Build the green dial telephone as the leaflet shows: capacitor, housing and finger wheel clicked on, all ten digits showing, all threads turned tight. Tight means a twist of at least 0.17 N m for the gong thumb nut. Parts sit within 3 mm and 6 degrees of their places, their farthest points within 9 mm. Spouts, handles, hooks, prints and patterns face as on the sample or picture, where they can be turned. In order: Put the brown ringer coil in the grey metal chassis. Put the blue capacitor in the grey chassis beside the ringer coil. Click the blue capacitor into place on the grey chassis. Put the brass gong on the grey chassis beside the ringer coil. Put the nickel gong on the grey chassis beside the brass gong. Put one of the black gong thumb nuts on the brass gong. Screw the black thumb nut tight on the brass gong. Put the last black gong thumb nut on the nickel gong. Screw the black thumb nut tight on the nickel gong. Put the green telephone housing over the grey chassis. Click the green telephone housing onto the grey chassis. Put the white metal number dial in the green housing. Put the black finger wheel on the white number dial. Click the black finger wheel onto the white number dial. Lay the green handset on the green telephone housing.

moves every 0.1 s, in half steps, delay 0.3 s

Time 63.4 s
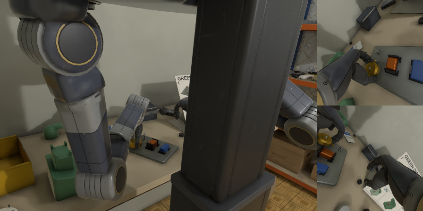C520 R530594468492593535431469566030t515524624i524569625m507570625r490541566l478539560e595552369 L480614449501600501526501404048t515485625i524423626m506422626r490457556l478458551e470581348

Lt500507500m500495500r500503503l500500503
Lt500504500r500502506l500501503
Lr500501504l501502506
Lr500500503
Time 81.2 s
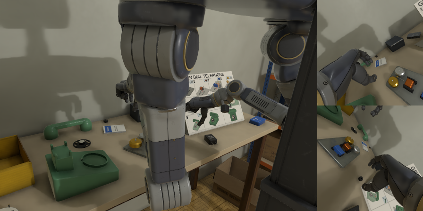C520 R542594467480593529407472524063t514507625i524585625m506586626r491540566l479539559e622573388 L480569442492593535545535417041t515481624i524425625m506426625r490459566l479461560e510582346

B482441501
B483443500
B484447500
B486453500
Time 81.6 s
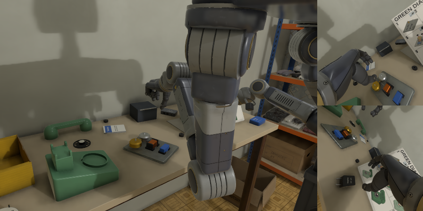C520 R568594475479593529407472524063t514507625i524585625m506586626r491540566l479539559e648573397 L506569451492593535545535417041t515481624i524425625m506426625r490459566l479461560e536582354

B488460500
B490469500
B493480500
B497490500
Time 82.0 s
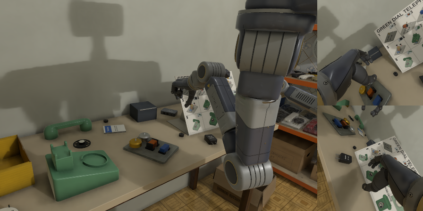C520 R592594484479593529407472524063t514507625i524585625m506586626r491540566l479539559e671573405 L530569459492593535545535417041t515481624i524425625m506426625r490459566l479461560e559582363

hold
hold
hold
hold
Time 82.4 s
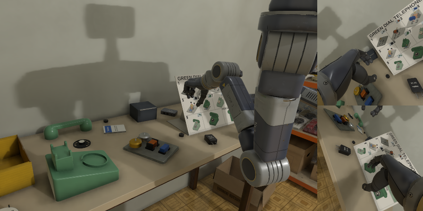C520 R602594487479593529407472524063t514507625i524585625m506586626r491540566l479539559e681573409 L540569462492593535545535417041t515481624i524425625m506426625r490459566l479461560e569582366

hold
hold
hold
hold
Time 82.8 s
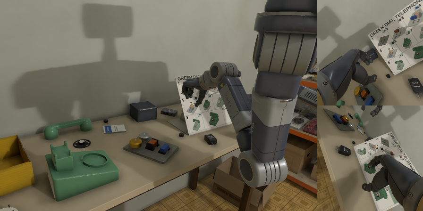C520 R601594487479593529407472524063t514507625i524585625m506586626r491540566l479539559e681573409 L539569462492593535545534417041t515481624i524425625m506426625r490459566l479461560e569582366

L495518507500498498500
L493538518498494498500
L491558528495490497500
L488574537491486494500
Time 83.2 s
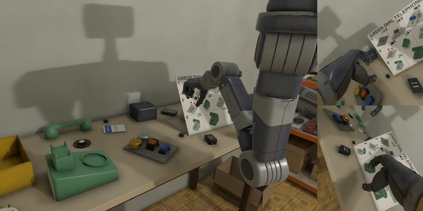C520 R601594487479593529407472524063t514507625i524585625m506586626r491540566l479539559e681573409 L539570463492593535545534418041t515481624i524425625m506426625r490459566l479461560e569582366

L485580541484486493500
L485578541478486492500
L486570537474486493500
L488562533472488491500
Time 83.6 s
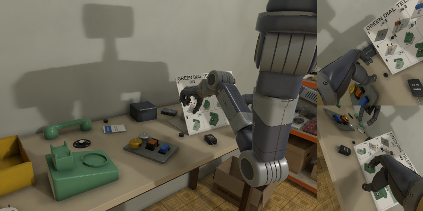C520 R601594487479593529407472524063t514507625i524585625m506586626r491540566l479539559e681573409 L537582469493595530552529419041t515481624i524425625m506426625r490459566l479461560e570581367

L491564526474492493500
L491568520481494495500e510482545
L496558511489496498500
L500542502498498498500
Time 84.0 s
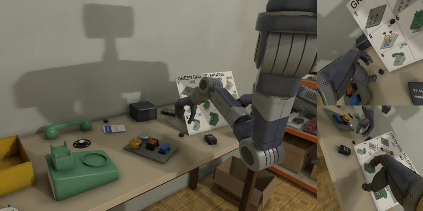C520 R601594487479593529407472524063t514507625i524585625m506586626r491540566l479539559e681573409 L534601478499600507562507422041t515481624i524425625m506426625r490459566l479461560e575576385

L499522496
hold
hold
hold
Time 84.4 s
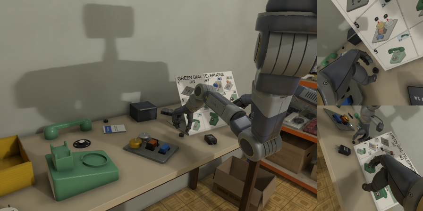C520 R601594487479593529407472524063t514507625i524585625m506586626r491540566l479539559e681573409 L533612480500600500564500423041t515481624i524425625m506426625r490459566l479461560e576575387

hold
L499512496t500498500
L499526496500502500500t500494500i500502500m500502500r500500499l500500499
L499526496t500499500i500500501m501500500r500501500l501500500
L500518498t500496500i500502500m500502500r500500499l500500499
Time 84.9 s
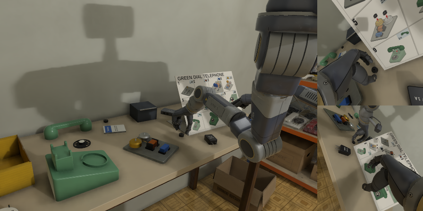C520 R601594487479593529407472524063t514507625i524585625m506586626r491540566l479539559e681573409 L533613480500600501564500423041t515481624i524425625m506426625r490459566l479461560e575576386

L500510498t500500501i500502500m500502500r500500501l500500501
Lt500497500m500501500r499500500l501500500
L499500496t500501500m500501500r500500501l500500501
Lt500496499i500502500m500502500r500500499l500500499
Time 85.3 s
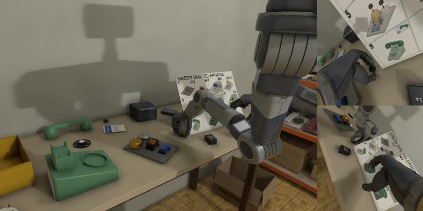C520 R601594487479593529407472524063t514507625i524585625m506586626r491540566l479539559e681573409 L533618479500600500563500422036t515477624i524427625m506427625r490460565l479461559e575576385

Lt500498500i500503500m500503500r501500500l500500501
Lt500490500i500511500m500511500l501500500
Lt500490500i500512500m500511500r500500501
Lt500495500i500506500m500505500
